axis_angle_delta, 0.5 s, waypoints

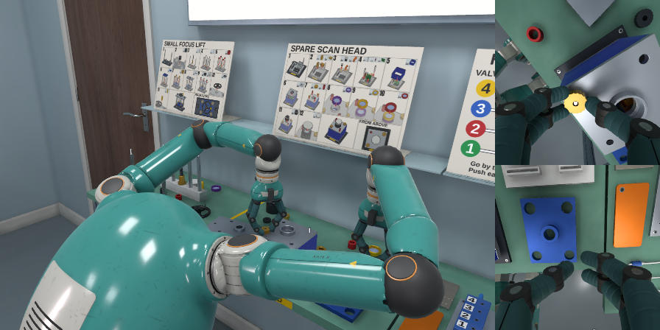R 367 -402 157, 1 0 -100, -1 -100 0, 7, tips 0 -13 146, 12 12 147, -12 12 147. L 350 -103 132, 0 0 -100, 81 -59 0, 16, tips 0 17 144, 12 -17 146, -12 -16 146. Base. Camera -391 -652 651, 72 60 -34, 64 -77 0

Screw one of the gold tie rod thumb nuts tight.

right position: 0.0 0.0 0.0; gripper: 0.7; thumb: 0.0 0.0 0.0; index: 0.0 -0.1 0.0; middle: 0.0 0.0 0.0
left position: -0.3 0.0 -0.1; rotation: 0.00 0.00 -1.00 65.2; gripper: 0.1; thumb: 0.0 -0.8 -0.3; index: 0.0 0.4 -0.2; middle: 0.0 0.6 -0.2
base: 0.0 0.0 0.0
